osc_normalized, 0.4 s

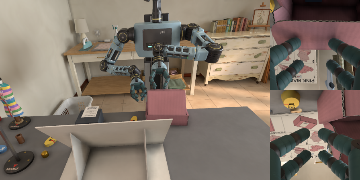R 467 -111 862, 91 20 -37, -19 98 8, 10, tips 18 -14 130, 19 12 129, -19 13 129, -19 -14 130. L 482 3 944, 72 2 -69, -2 100 0, 37, tips 18 26 131, 19 -27 131, -19 -25 131, -19 25 131. Base. Camera 1250 -34 1332, -88 -11 -47, -9 99 -6

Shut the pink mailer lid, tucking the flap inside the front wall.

[0.545, -0.005, -0.091, 0.254, 0.590, 0.322, 0.71, 0.000, 0.000, 0.000, 0.000, 0.006, 0.005, 0.000, 0.008, 0.004, 0.000, -0.007, 0.005, 0.002, -0.003, -0.001, 0.000, 0.000, 0.000, 0.32, 0.000, 0.000, 0.000, 0.000, 0.006, -0.004, 0.000, 0.000, 0.000, 0.000, 0.000, 0.000, 0.000, 0.000, 0.000]
